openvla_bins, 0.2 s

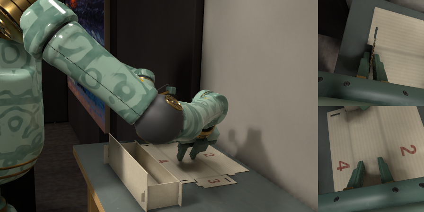R 79 142 1129, -23 67 71, 93 -7 37, 30. L 31 105 1272, 40 84 37, 38 22 -90, 9. Base. Camera 1275, 3 -97 -23

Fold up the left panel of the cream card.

128 128 128 128 128 128 70 128 128 128 128 128 128 1 128 128 128
